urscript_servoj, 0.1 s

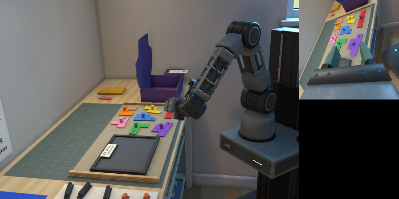R joints -10 17 116 -60 90 -21, 417 -101 967, -19 -91 -37, -88 32 -35, 56. Torso joints 387. Base. Camera 1067 900 1451, -45 -82 -35, -87 49 -6
servoj([-0.1748, 0.3041, 2.0170, -1.0406, 1.5728, -0.3650])
rq_move(104)
set_torso([0.387])
set_base([0.000, 0.000, 0.0000])

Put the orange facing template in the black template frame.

servoj([-0.0786, 0.3147, 1.9495, -0.9498, 1.5504, -0.4128])
rq_move(123)
set_base([0.000, 0.000, -0.0001])
